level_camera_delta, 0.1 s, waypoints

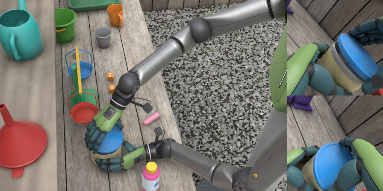R -111 1021 689, -11 99 -6, -64 -12 -76, 96, tips 16 -17 120, 22 115 118, 3 115 120, -13 114 118, -28 107 100. L -114 1080 686, -88 14 45, 46 5 89, 96, tips 21 11 123, 24 -109 123, 6 -105 125, -11 -104 122, -28 -100 105. Camera 1129, 1 75 66, 100 -1 0

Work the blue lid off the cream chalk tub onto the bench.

R499502500501500499500t496540504i497473507m502483502r502485504 L501508499502500499492t496449498i496531506m498515501r499507502l500499500
